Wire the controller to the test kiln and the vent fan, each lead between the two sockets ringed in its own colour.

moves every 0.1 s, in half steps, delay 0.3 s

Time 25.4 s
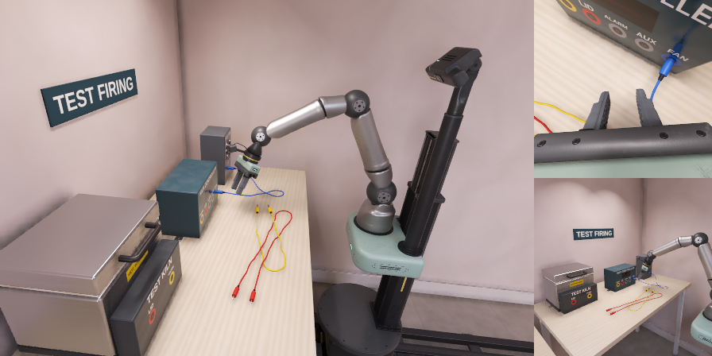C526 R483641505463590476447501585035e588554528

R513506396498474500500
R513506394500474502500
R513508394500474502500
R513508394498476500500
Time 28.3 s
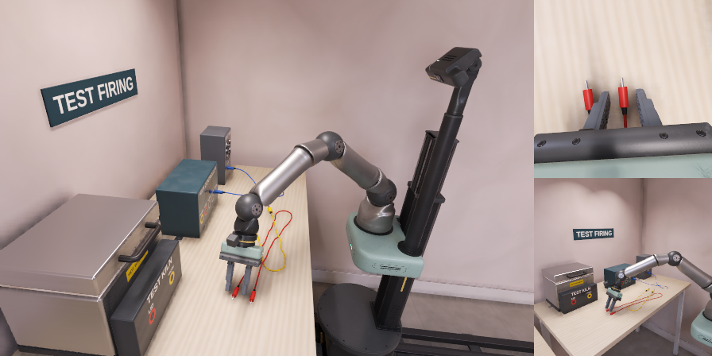C526 R492662405489589455403500524035e561583491

hold
hold
hold
hold
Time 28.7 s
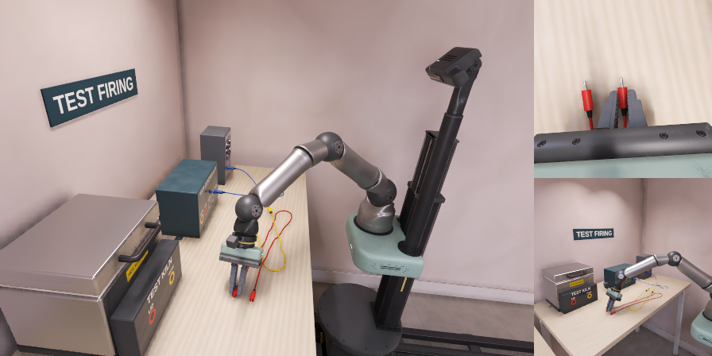C526 R492662405489589455403500524011e561583491

R500478502500502500500
R498456508500506500500
R496448528500518500500
R492456548500530500500
R491468562500536500500
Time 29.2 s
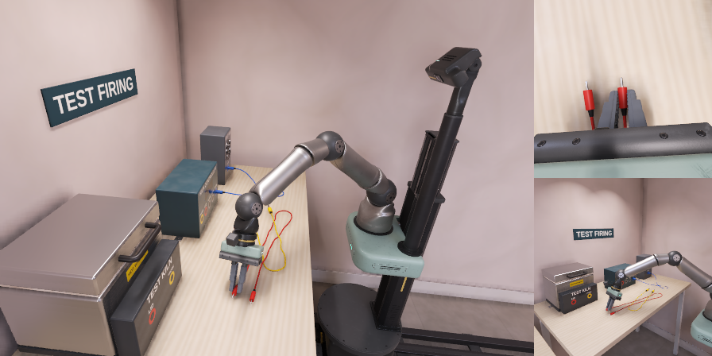C526 R492657406488589456403500526011e562581492

R491482570502538498500
R489490574502538498500
R489494574502538500500
R489498574502536500500
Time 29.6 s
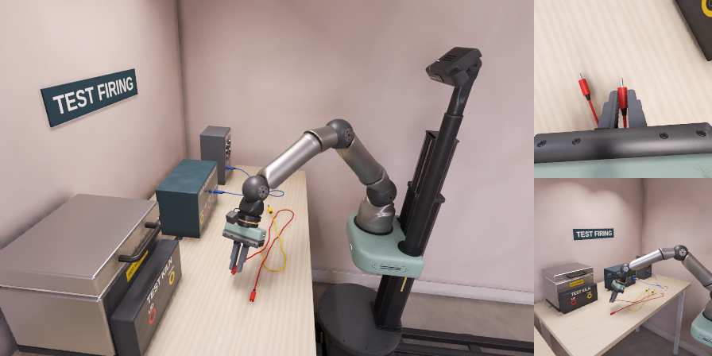C526 R490650419478589460413501550011e570571497

R489500574500536500500
R489500574500538500500
R489498574502538500500
R489498574502536500500
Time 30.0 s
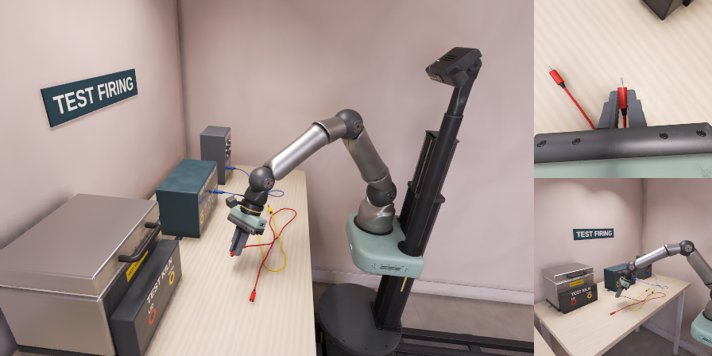C526 R488649435468589468431501572011e577564501

R489498574500536500500
R489498574500538498500
R489500574502538498500
R487500572502536500500
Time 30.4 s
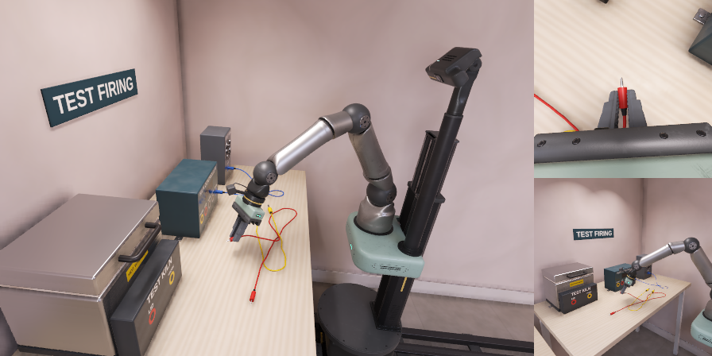C526 R486649452460589479454501589011e583560502

R487498574502536500500e514494492
R483498572502538500500
R479498570500538500500
R467500564500534500500
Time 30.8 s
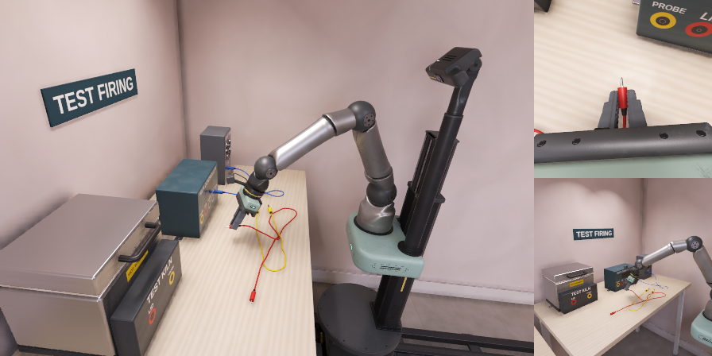C526 R484648468456590491481500598011e586558502

R459500552502528500500
R456500530502516500500
R462498512
R478500502
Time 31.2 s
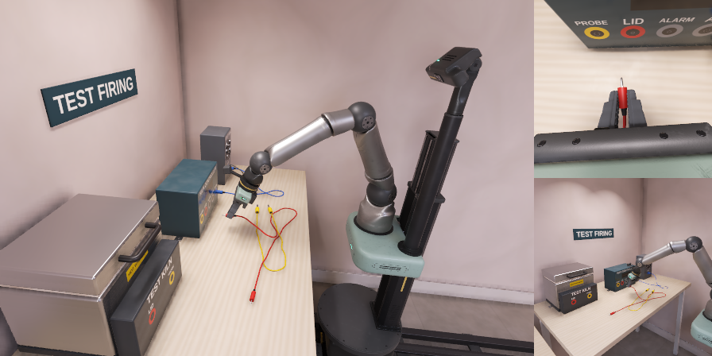C526 R477648482456590503507500600011e584560500

hold
hold
R498498500
R488498502
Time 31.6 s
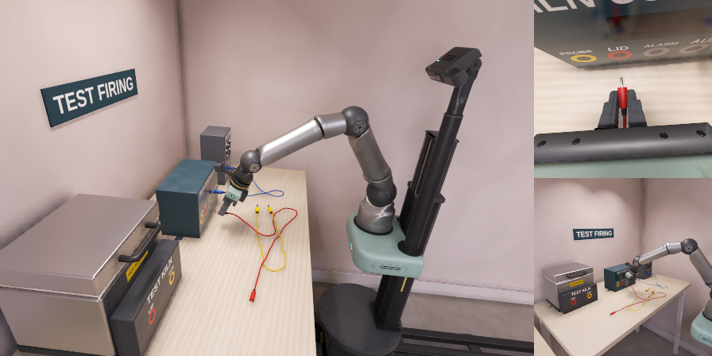C526 R472648484456590504509500600011e580562499

R478500502
R472500500
R474500502
R482500502
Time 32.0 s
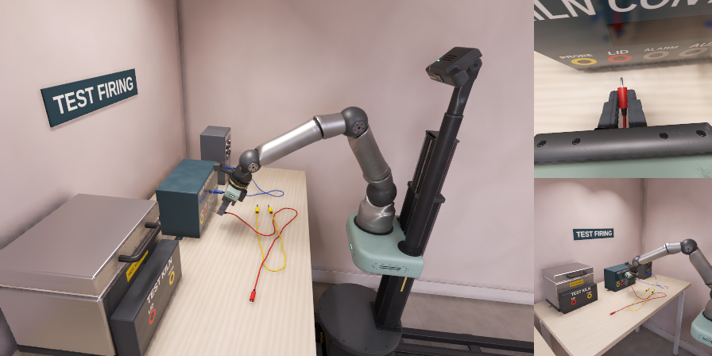C526 R469648484456590504509500600011e578564499

R488500500
R488500500
R486500500
R488500500
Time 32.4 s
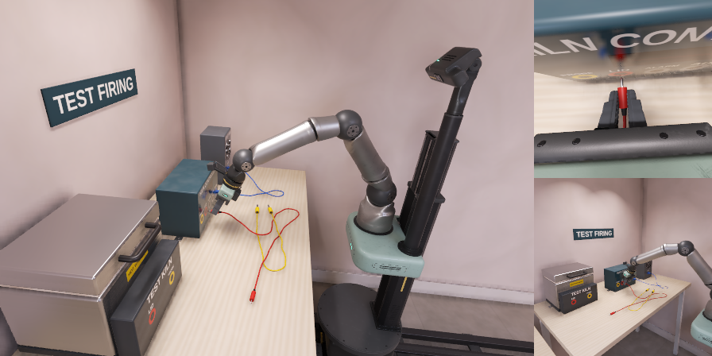C526 R465648484456590504509500600011e575566499

R486498502500500500500
R484498502
R484498502
R482498500
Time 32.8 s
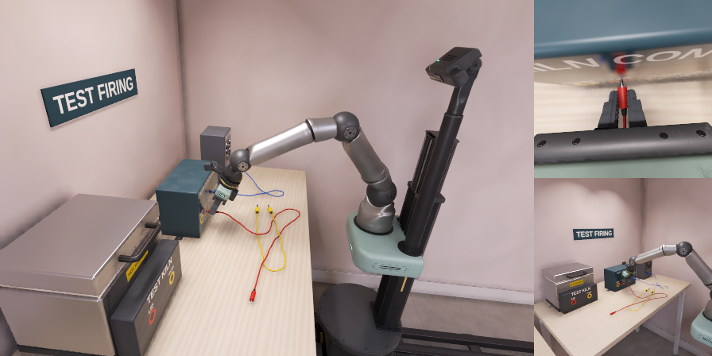C526 R463648484457590504509500600011e573568499

R480498502
R482498502
R484498502
R482498502
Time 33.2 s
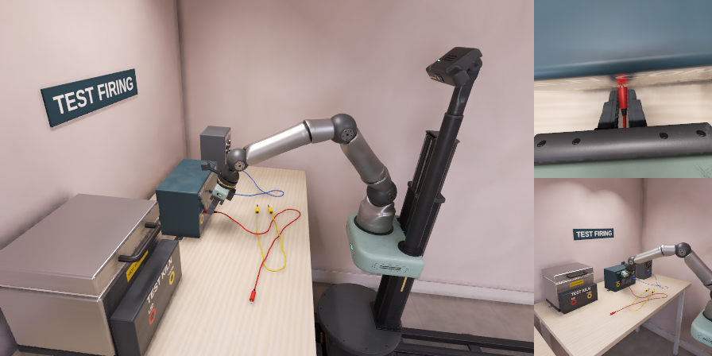C526 R461648485458590504509499600011e571569499

hold
hold
R500500500500500502500
R502498500500500504500
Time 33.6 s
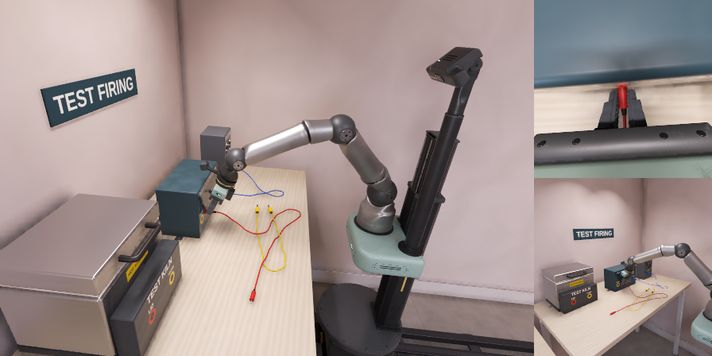C526 R461648485459591504509499600011e570570499

R502498500498500506500
hold
R502496500500500500500
hold
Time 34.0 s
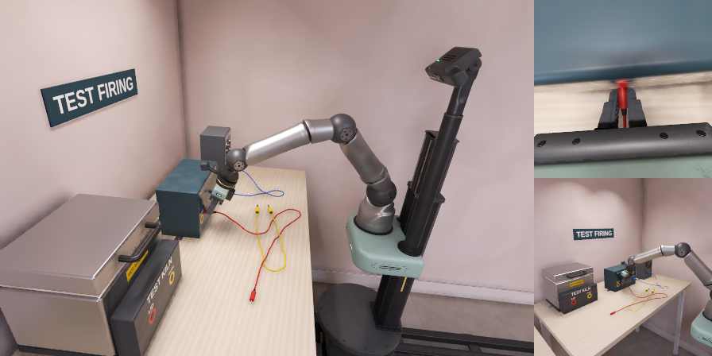C526 R461648485456590504509500600011e571569499

hold
R500500500
hold
hold
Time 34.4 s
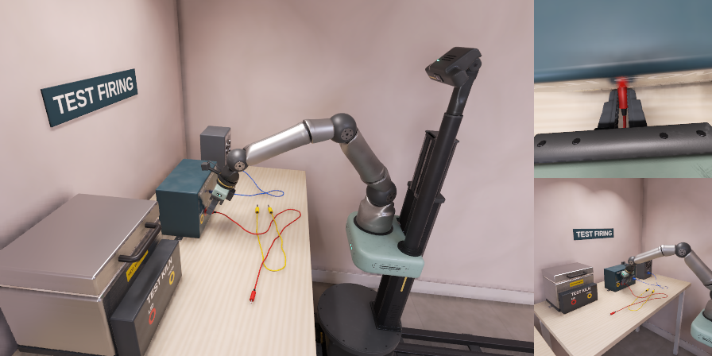C526 R461648485457590504509500600011e571569499

hold
R502500500500500500524
hold
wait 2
R500498500
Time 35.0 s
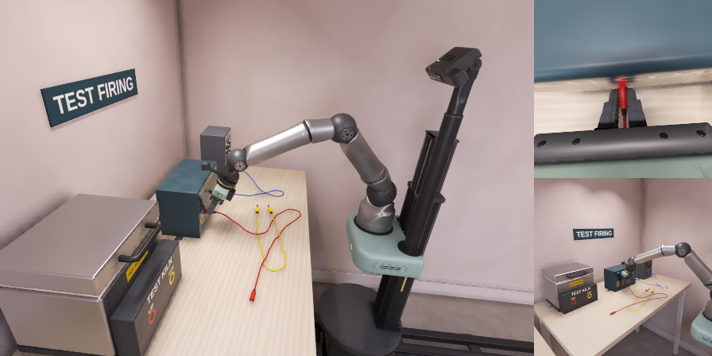C526 R461648485456590504509500600033e571569499

R508484500
R518464498
R528450488500490502500
R532446478498478502500
R534464462498470502500
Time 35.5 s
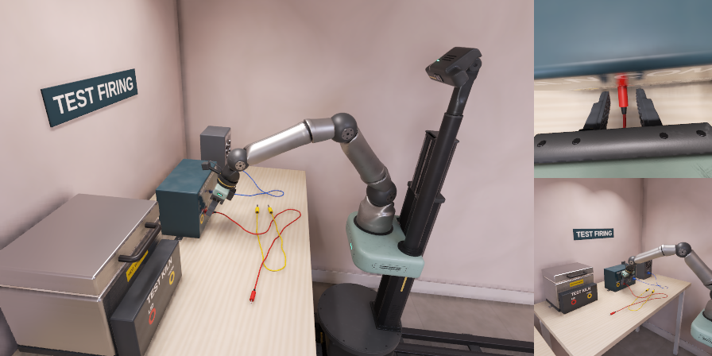C526 R462646484456590504509500600035e574567500

R533488444498466502500
R535504434498466502500
R533506436496466504500
R533508434496464504500
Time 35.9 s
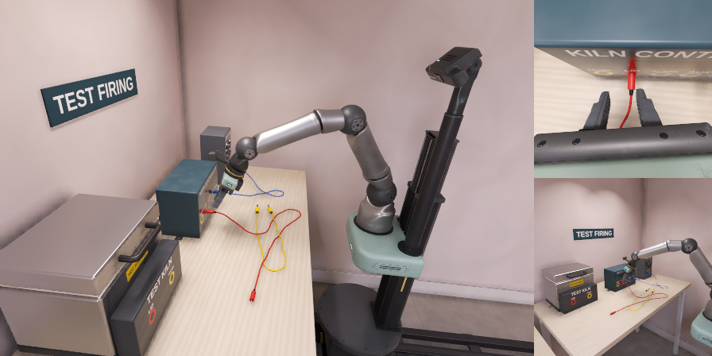C526 R469637478455589495491501600035e581561503

R533510434496464504500
R535510434496464504500
R533510436496464504500
R533510434498464502500
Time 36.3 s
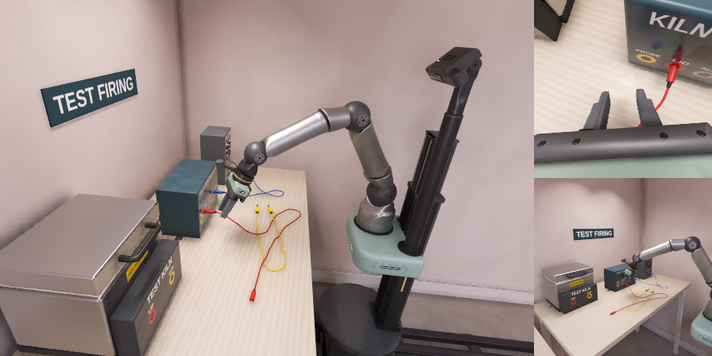C526 R476638463455587481465503594035e583559505

R533510434498464502500
R533510434496464504500
R533508436496466504500
R533508436496464502500
